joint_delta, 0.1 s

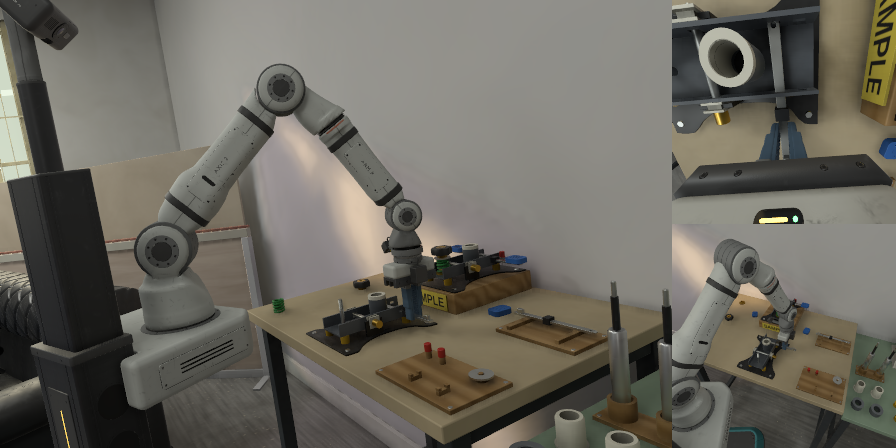R joints 45 39 110 -1 32 69, 417 -354 40, -2 1 -100, 92 -39 -2, 11. Torso joints 544. Base. Camera -552 -961 417, 77 63 -13, 61 -78 -14

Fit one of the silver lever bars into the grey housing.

R498500501499499503489
